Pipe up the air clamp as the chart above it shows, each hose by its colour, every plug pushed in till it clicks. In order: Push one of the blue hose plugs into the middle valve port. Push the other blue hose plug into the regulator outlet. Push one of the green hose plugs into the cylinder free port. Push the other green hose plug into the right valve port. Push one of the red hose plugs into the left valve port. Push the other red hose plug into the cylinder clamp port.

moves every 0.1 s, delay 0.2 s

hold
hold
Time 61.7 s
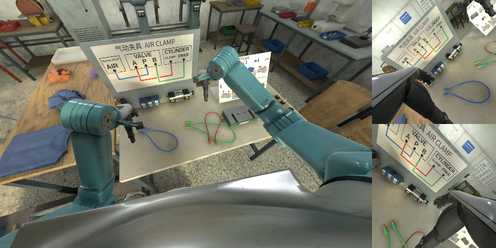C556 R520603364500600500482500598096t515488623i524605624m506606625e577584298 L449602311500600500518500402096t515512623i523394624m506394625e434609246

Li501500500
Li502500500m501500500
Li502500500m502500500
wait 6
Ri501500500
Ri502500500m501500500
Rm502500500
Rm502500500
hold
Ri501500500
hold
Ri500498501 Li501502501
R501502499500498500500t500505501i500491501m500494500 L497503499500501500500t500495501i500509501m500506500e493500497
R503505496500494500500t500511501i500486501m500488500 L492507498500502500500t500489501i500514501m500512500e481501492
R506512492500487500500t500512501i500488500m500488500 L483516496500505500500t500488501i500512500m500512500e464500482
R509519487500480500500t500513500i500490500m500488500 L473526494500509500500t500487500i500510500m500512500e455500468
R512526482499473500500t500512500i500489500m500488500 L464536492500512500500t500488500i500511500m500512500
R515531479499468500500t500512500i500489500m500488500 L457541490500514499500t500488500i500511500m500512500
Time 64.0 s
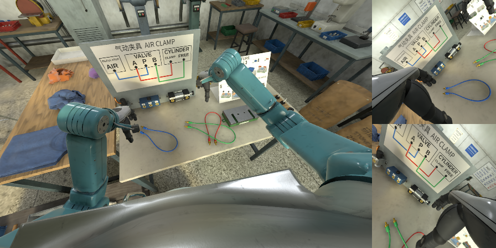C556 R521607362500600500469500595078t515500624i524591626m506594625e583586295 L444607310500600500513500401078t515500624i524409625m506406625e421609238

R517533478500466500500t500512500i500489500m500488500 L454544489500514499500t500488500i500511500m500512500
R517533478500465500500t500511500i500488500m500488500 L453545489500514500500t500489500i500512500m500512500
R516533478499465500500t500510500i500488500m500488500 L456542490500514500500t500490500i500512500m500512500
R516533478499465500500t500509500m500488500 L460537492501512500500t500491500m500512500
R516534478499465500500t500510500i500494500m500495500 L470528494501509500500t500490500i500506500m500505500
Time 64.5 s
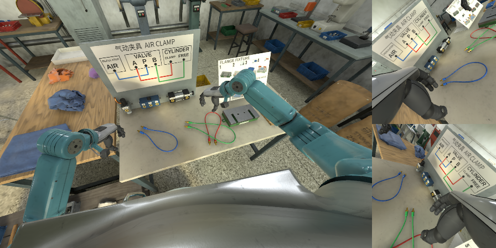C556 R529623350501600500421501561042t515517624i524573626m506575625e598585285 L421629305500600499488499401041t515483624i524427626m506425625e403605214

R516534478500465499500t500503500i500496500m500495500 L480519496500506500500t500497500i500504500m500505500
R516534478500465499500t500504500 L490510498t500496500
R516533478500465499500t500503499i500497499m500498499 L496504499500501500500t500497499i500503499m500502499
R515530479500467500500t501511497i499495498m500495498 Lt501489497i500505498m500505498
R513527481500470500500t500502500i500499500m500499500 Lt500498500i500501500m500501500
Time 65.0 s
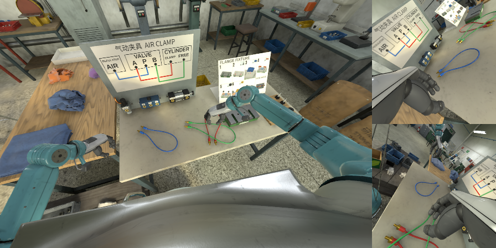C556 R538641339502600500400502503023t515527625i524564626m506565626e600586283 L410640303501600500475500403023t515473625i524436626m506435625e398601209

R510521485500477499500t500505499i500498500m500497500 Lt500495499i500502500m500503500
R506514491500485499500t500508498i500496499m500496499 Lt500492498i499504499m500504499
R504507496500492499500t500497501i500502501m500502501 Lt499503501i500498501m500498501
R501503498i500504501m500503501 Li500496501
R500501499500499500500
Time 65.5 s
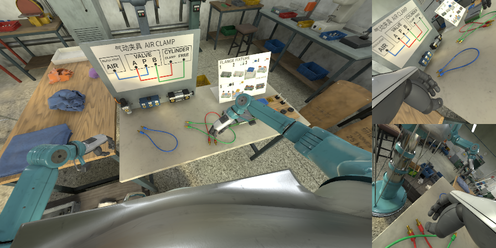C556 R543652331502600501408502462008t516537622i523559624m506560624e597587284 L409640303500600500475500403008t516463622i523441624m506440624e398601209

R500500500
hold
hold
B501500503
B502499510
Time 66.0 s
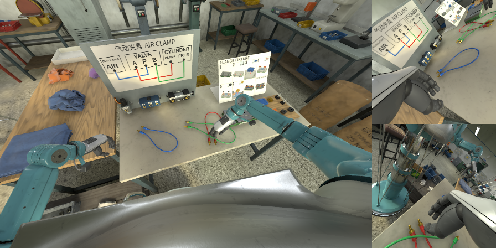C556 R543652331502600501408502460020t515529624i523564626m506564625e597587284 L409640303500600500475500403020t515471624i523436626m506436626e398601209

B504498520
B507497531
B510497541
B511496549
B513495557
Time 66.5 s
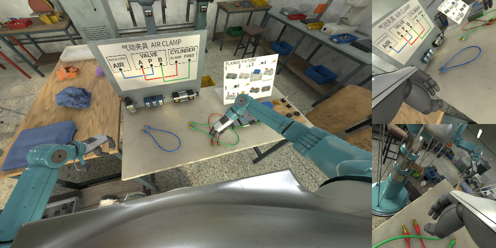C555 R543652331502600501408502460020t515529624i523564626m506564625e596587287 L409640303500600500475500403020t515471624i523436626m506436626e398601208

B515495564
B516495570
B517495574
B517494577
B518494579
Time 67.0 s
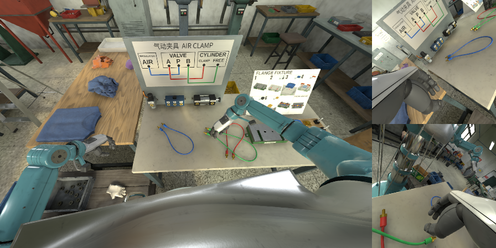C556 R543652331502600501408502460020t515529624i523564626m506564625e595587288 L409640303501600500475500403020t515471624i523436626m506436626e399601207

B518494580
B518494579
B517494576
B517495572
B516495568
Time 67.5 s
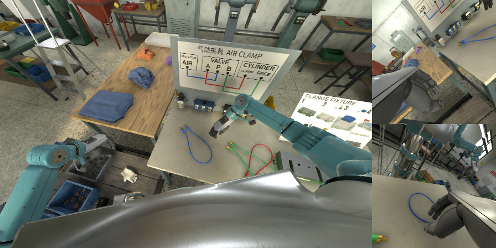C556 R543652331502600501408502460020t515529624i523564626m506564625e596587288 L409640303501600500475500403020t515471624i523436626m506436626e399601207

B514495562
B512496555
B510497546
B508497537
B506497528
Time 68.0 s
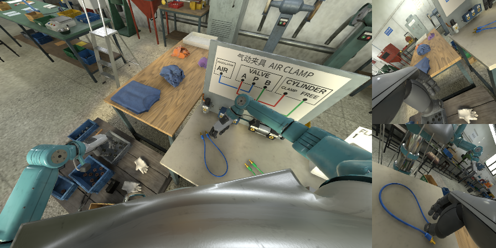C556 R543652331502600501408502460020t515529624i523564626m506564625e596587286 L409640303501600500475500403020t515471624i523436626m506436626e398601208

B504498518
B502499508
hold
hold
hold
